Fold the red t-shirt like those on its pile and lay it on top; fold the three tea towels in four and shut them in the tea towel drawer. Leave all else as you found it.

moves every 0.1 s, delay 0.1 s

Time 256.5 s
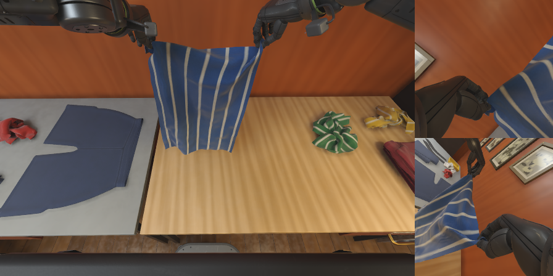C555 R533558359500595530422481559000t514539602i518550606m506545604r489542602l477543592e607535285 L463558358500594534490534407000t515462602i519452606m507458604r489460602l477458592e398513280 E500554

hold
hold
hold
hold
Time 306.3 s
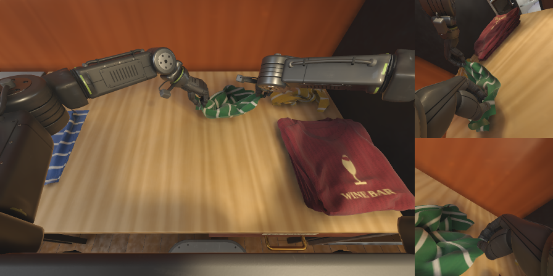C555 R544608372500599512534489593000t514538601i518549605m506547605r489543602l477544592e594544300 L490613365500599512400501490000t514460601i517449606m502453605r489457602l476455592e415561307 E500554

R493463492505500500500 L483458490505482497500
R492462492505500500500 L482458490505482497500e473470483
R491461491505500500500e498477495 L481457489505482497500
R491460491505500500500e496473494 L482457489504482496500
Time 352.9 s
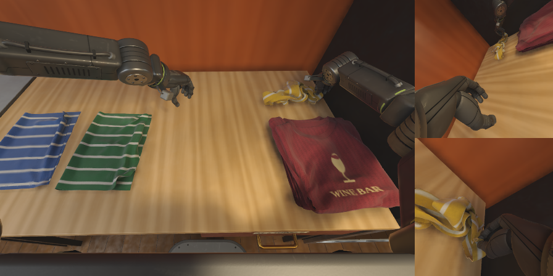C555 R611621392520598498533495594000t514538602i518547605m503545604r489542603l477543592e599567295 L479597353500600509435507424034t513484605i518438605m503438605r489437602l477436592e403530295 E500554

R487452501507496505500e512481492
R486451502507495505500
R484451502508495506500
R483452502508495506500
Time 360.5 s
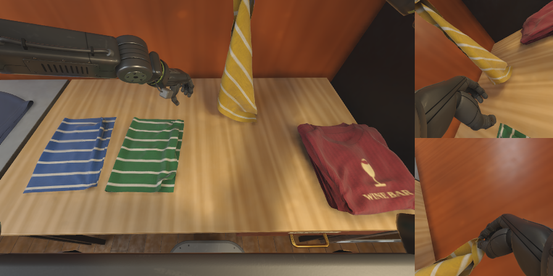C555 R519532382500588548448459575000t513539602i518547605m503545604r489542603l477543592e586534301 L479596353500600510435507424034t513484605i518438605m503438605r489437602l477436592e403530295 E500554

R500472499e499473501 L500472499e501473501
R500471499e499473501 L500471499e501473501
R500471498e499473501 L500472499e501473501
R500472498e499473501 L500473499e501473501
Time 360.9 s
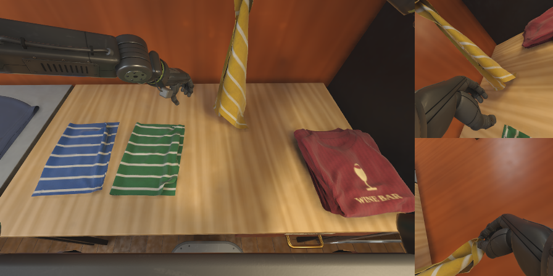C555 R519532382500588548448459575000t513539602i518547605m503545604r489542603l477543592e586534301 L479595353500600509435507424034t513484605i518438605m503438605r489437602l477436592e403530295 E500554

R500472498e499473501 L500472499e501473501
R500472499e499473501 L500472498e501473501
R500472499e499473501 L500472498e501473501
R500475498e500475501 L500476498e501475502
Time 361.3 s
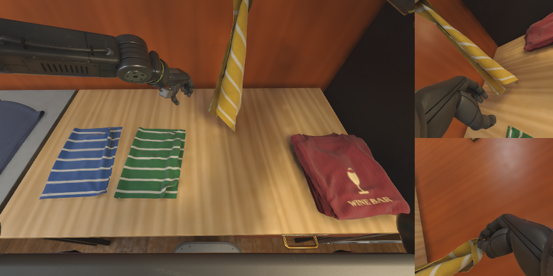C555 R519532382500588548448459575000t513539602i518547605m503545604r489542603l477543592e586534301 L479596353500600509435507424034t513484605i518438605m503438605r489437602l477436592e403530295 E500554

R500481498e501479501 L500482499e502479503
L500489499
hold
hold
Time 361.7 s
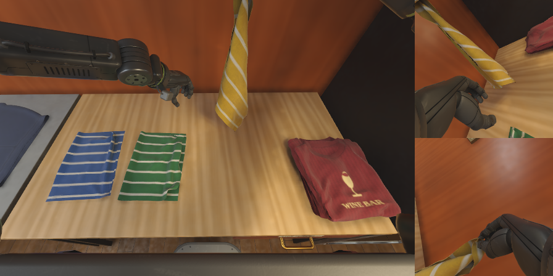C555 R519534382500588548448459575000t513539602i518547605m503545604r489542603l477543592e587534301 L479597353500600509435507424034t513484605i518438605m503438605r489437602l477436592e403530295 E500554

hold
hold
hold
hold
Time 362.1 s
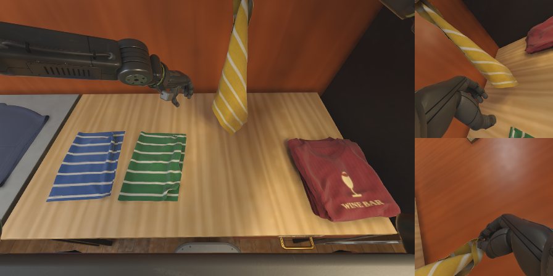C555 R519534382500588548448459575000t513539602i518547605m503545604r489542603l477543592e587533301 L479597353500600509435507424034t513484605i518438605m503438605r489437602l477436592e403530295 E500554

hold
hold
hold
hold
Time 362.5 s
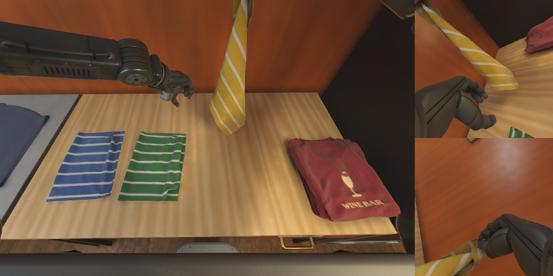C555 R519534382500588548448459575000t513539602i518547605m503545604r489542603l477543592e587533301 L479597353500600509435507424034t513484605i518438605m503438605r489437602l477436592e403530295 E500554

hold
hold
hold
hold
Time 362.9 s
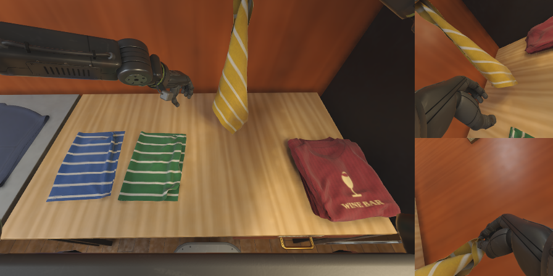C555 R519534382500588548448459575000t513539602i518547605m503545604r489542603l477543592e587533301 L479597353500600509435507424034t513484605i518438605m503438605r489437602l477436592e403530295 E500554

hold
hold
hold
hold
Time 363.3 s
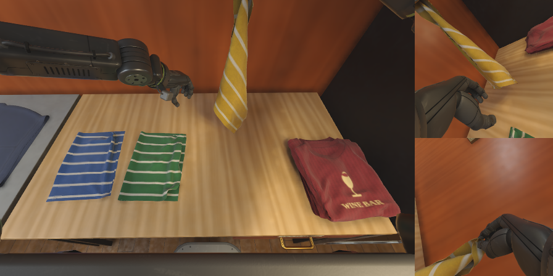C555 R519534382500588548448459575000t513539602i518547605m503545604r489542603l477543592e587533301 L479597353500600509435507424034t513484605i518438605m503438605r489437602l477436592e403530295 E500554

hold
hold
hold
hold
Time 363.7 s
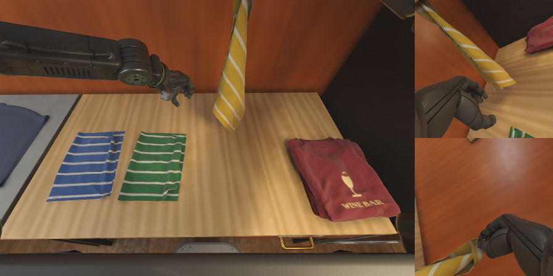C555 R519534382500588548448459575000t513539602i518547605m503545604r489542603l477543592e587533301 L479597353500600509435507424034t513484605i518438605m503438605r489437602l477436592e403530295 E500554

R500499498500499500500
R500499498500498499500
R501499497500496498500
R501499496500494497500
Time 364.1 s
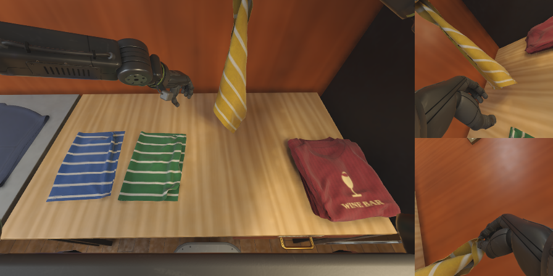C555 R519534382500588548447459574000t513539602i518547605m503545604r489542603l477543592e587533301 L479597353500600509435507424034t513484605i518438605m503438605r489437602l477436592e403530295 E500554

R502499495500491496500
R502499494500489495500
R502499493499486493500
R502499492499484492500
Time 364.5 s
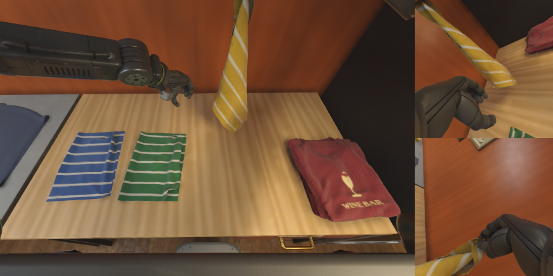C555 R519534380499588548438462569000t513539602i518547605m503545604r489542603l477543592e588534301 L479597353500600509435507424034t513484605i518438605m503438605r489437602l477436592e403530295 E500554

R501500491499482491500
R502500491499480491500
R502499491499479491500
R502500491499479490500
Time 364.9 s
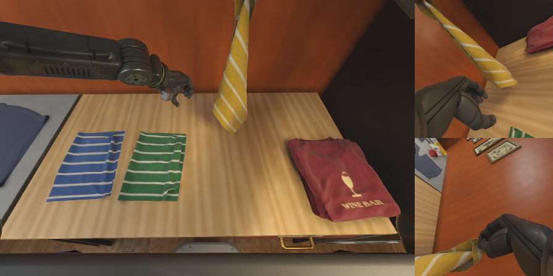C555 R520534378498589546422470555000t513539602i518547605m503545604r489542603l477543592e588535301 L479597353500600509435507424034t513484605i518438605m503438605r489437602l477436592e403530295 E500554

R502499490499479490500
R502500490499479490500
R502499490499479490500t506533476
R502499490499479490500e490496504
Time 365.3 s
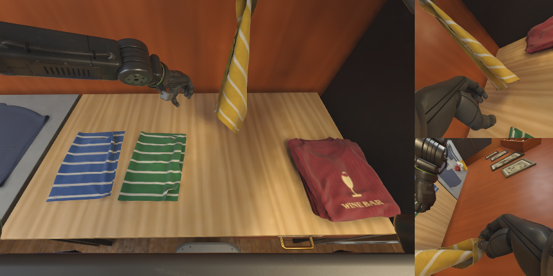C555 R521534376498589545409480536000t513539602i518547605m503545604r489542603l477543592e587535301 L479597353500600509435507424034t513484605i518438605m503438605r489437602l477436592e403530295 E500554

R502499490499479490500e489493504
R502499490499478490500e489489502
R502499491499479490500e488485501
R502500491499479490500e487485501
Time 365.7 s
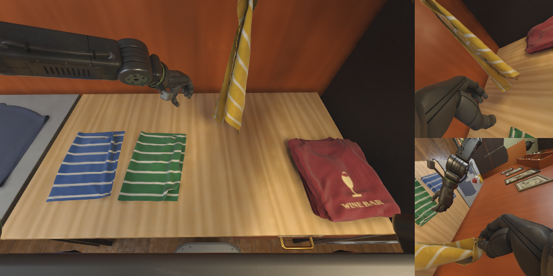C555 R521534373497590543401491514000t513539602i518547605m503546604r489542603l477543592e585534302 L479597353500600509435507424034t513484605i518438605m503438605r489437602l477436592e403530295 E500554

R502499490499479490500e486483500
R502500490499479489500e485479498
R502500490499479489500e483471495
R502499490499479489500e480462489
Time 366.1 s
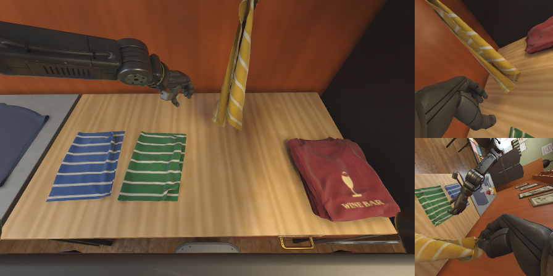C555 R522535370498591541400502490000t513540602i518547605m503546604r489542603l477543592e581528302 L479597353500600509435507424034t513484605i518438605m503438605r489437602l477436592e403530295 E500554

R502499490499480490500e475455485
R502499490499481491500e468451482
R503498491500484493500e467456482
R504497494e474470487
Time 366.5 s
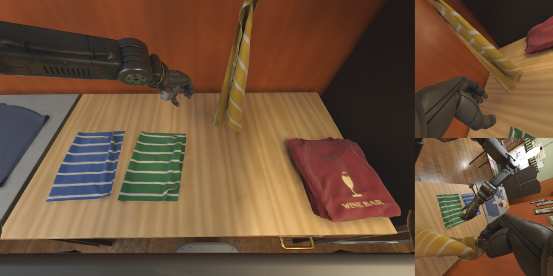C555 R522535367499592539406513468000t513540602i518547605m503546604r489542603l477543592e575515297 L479597353500600509435507424034t513484605i518438605m503438605r489437602l477436592e403530295 E500554

R504498496501495497500e484484493
R503500497501497498500e492494498
R502501497
R501501496500498499500
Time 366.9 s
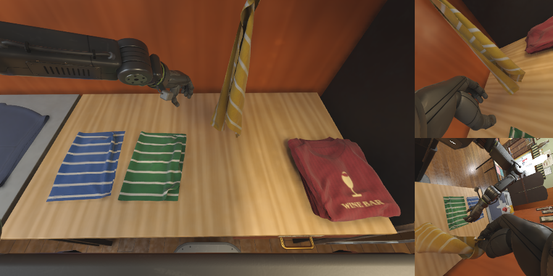C555 R523535367499591540409516462000t513540602i518547605m503546604r489542603l477543592e569507293 L479597353500600509435507424034t513484605i518438605m503438605r489437602l477436592e403530295 E500554

R501501496500498499500
R500500497
hold
hold
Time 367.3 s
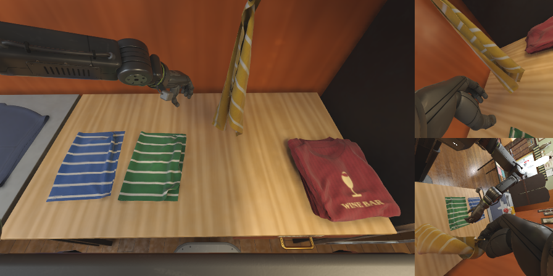C555 R523535366499591540410517460000t513540602i518547605m503546604r489542603l477543592e569507293 L479597353500600509435507424034t513484605i518438605m503438605r489437602l477436592e403530295 E500554

hold
hold
hold
hold
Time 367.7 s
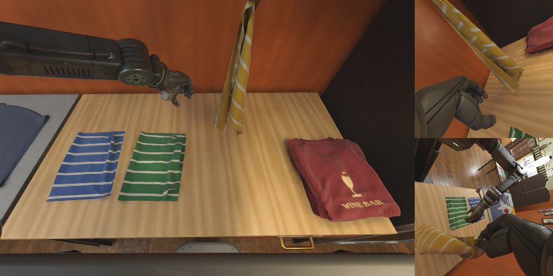C555 R523535366500591540410517460000t513540602i518547605m503546604r489542603l477543592e569507293 L479597353500600509435507424034t513484605i518438605m503438605r489437602l477436592e403530295 E500554

hold
hold
hold
hold
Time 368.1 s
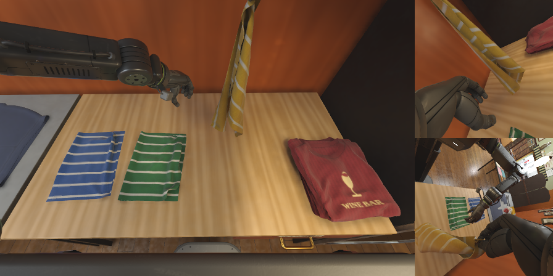C555 R523535366500591540410517460000t513540602i518547605m503546604r489542603l477543592e569507293 L479597353500600509435507424034t513484605i518438605m503438605r489437602l477436592e403530295 E500554

hold
hold
hold
hold
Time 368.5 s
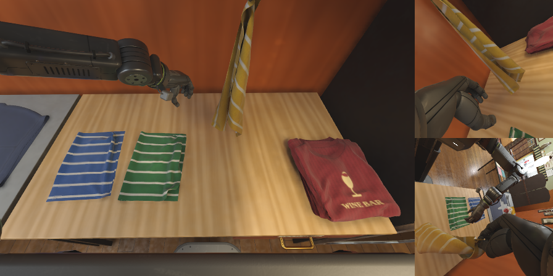C555 R523535366500591540410517460000t513540602i518547605m503546604r489542603l477543592e569507293 L479597353500600509435507424034t513484605i518438605m503438605r489437602l477436592e403530295 E500554

hold
hold
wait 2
L501501499499500499500
L500504500499499498500i500499500m500499500l500499500
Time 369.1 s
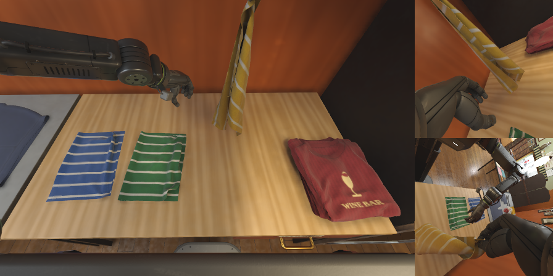C555 R523535366500591540410517460000t513540602i518547605m503546604r489542603l477543592e569507293 L479597353500600509435507424034t513484605i518438605m503438605r489437602l477436592e403530295 E500554

L500508502497498496500
L500512505495496494500t500501500i500498500m500498500r500499500
L500517507493495491500l500499500
L501523509491494488500t500502500r500498500l500498500
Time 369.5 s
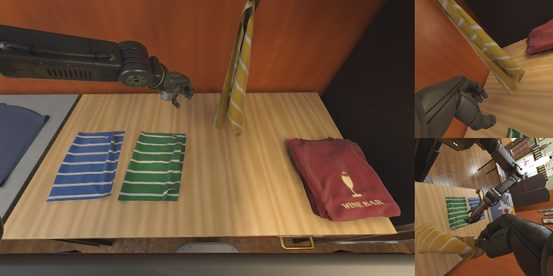C555 R523535366500591540410517460000t513540602i518547605m503546604r489542603l477543592e569507293 L479599354504600507437507423035t513484605i518437605m503437605r489437602l477435592e403532296 E500554

L501526511490493486500
L502529512489492485500t500502500i500499500m501499500r500498500
L502530512489492485500
L503531512489492484500t500502500i500498500m500498500r500498500l500499500
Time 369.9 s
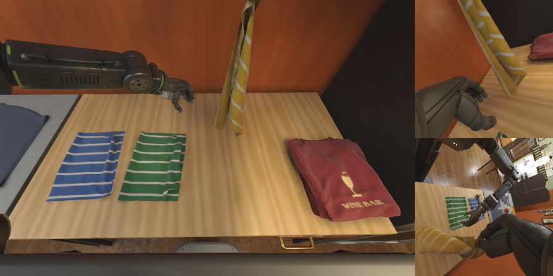C555 R523535366500591540410517460000t513540602i518547605m503546604r489542603l477543592e569507293 L480607357517598496444507418038t512486605i518436605m503435605r489435602l477433592e403539298 E500554

L504531512489492484500r500499500
L505532513488491484500r500499500l500498500
L507532513489492485500m500499500
L509532513490492486500t500501500i500499500r500499500
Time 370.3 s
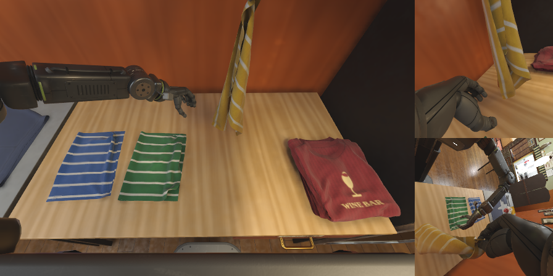C555 R523535366500591540410517460000t513540602i518547605m503546604r489542603l477543592e569507293 L482617361535593486452505412041t512488605i518434605m503434605r489433602l477432592e403551301 E500554

L512532512492493486500
L515532512493493486500
L517531512494493487500
L519530511494493488500
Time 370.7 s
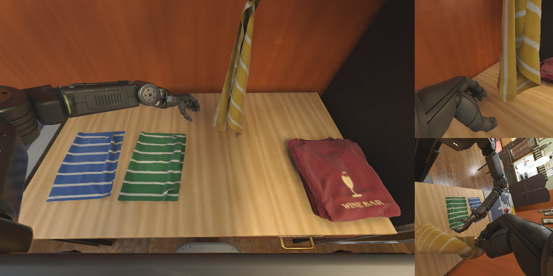C555 R523535366500591540410517460000t513540602i518547605m503546604r489542603l477543592e569507293 L486627365550584480459502409043t512488605i518433605m503433605r489433602l477431592e406565302 E500554

L518526509495494490500
L517522507496495491500i500499500m500499500
L513516505497496494500
L509511503498497496500
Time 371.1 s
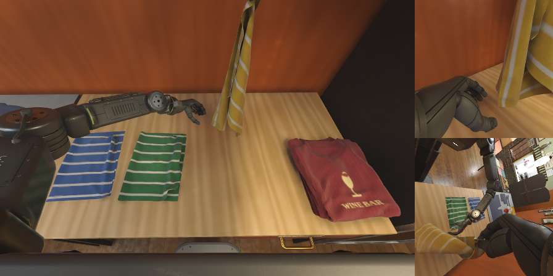C555 R523535366500591540410517460000t513540602i518547605m503546604r489542603l477543592e569507293 L492636369561576478465500406043t512488605i518433605m503433605r489432602l477431592e412578302 E500554

Le509507502
hold
L501500499500500499500
hold
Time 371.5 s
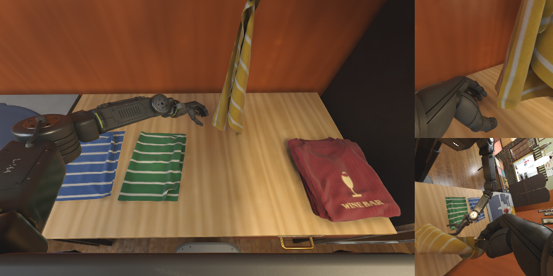C555 R523535366500591540410517460000t513540602i518547605m503546604r489542603l477543592e569507293 L494639370564573478468500405044t512488605i518432605m503432605r489432602l477431592e415581303 E500554

hold
hold
L503500498m500501500
L506501498t500499500m501500500r500501500l500501500
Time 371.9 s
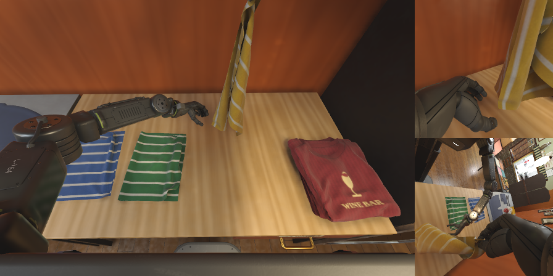C555 R523535366500591540410517460000t513540602i518547605m503546604r489542603l477543592e569507293 L494639370565573478468500405044t512488605i518432605m503432605r489432602l477431592e415582302 E500554

L511502497t501494499i499503500m500501500
L515504497t500498500i500502500m500502500r500502500
L518505496t501493499i500504500l500501500
L520505495t501485497i500508499m500505499r500502500l500502500
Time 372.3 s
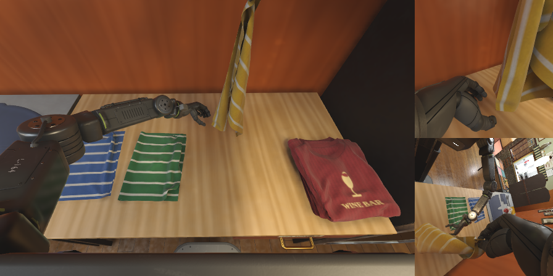C555 R523535366500591540410517460000t513540602i518547605m503546604r489542603l477543592e569507293 L497640370565573478468500405039t513485604i518434605m503433605r489433602l477432592e417582303 E500554

L520505495t500499500i500501500m500501500
L520505496t499505501m500501500
L516504496i500497501r500501500
L512503497
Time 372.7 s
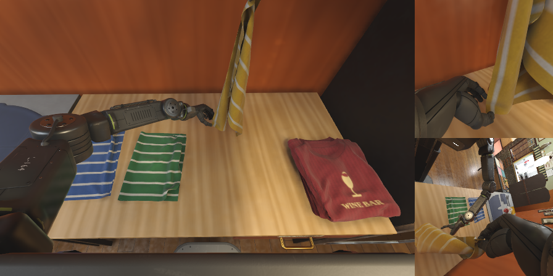C555 R523535366500591540410517460000t513540602i518547605m503546604r489542603l477543592e569507293 L503642369565573478468500405031t513481604i518437605m503436605r489435602l477434592e421583304 E500554

L507501497
L504500498
hold
Lt500498500i500503500m500502500r500503500l500501500
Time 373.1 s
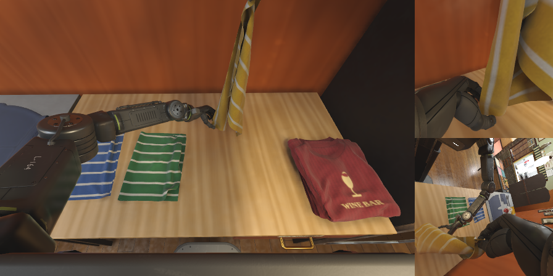C555 R523535366500591540410517460000t513540602i518547605m503546604r489542603l477543592e569507293 L506643369565573478468500405036t512484604i518436605m503436605r489436602l477434592e424583305 E500554

Lt501494499m500501500l500504500
Lt502480495i500510498m500505499
Lt500498500i500502500m500501500
Lt501490498i500507499m500504500r500503500l500503500
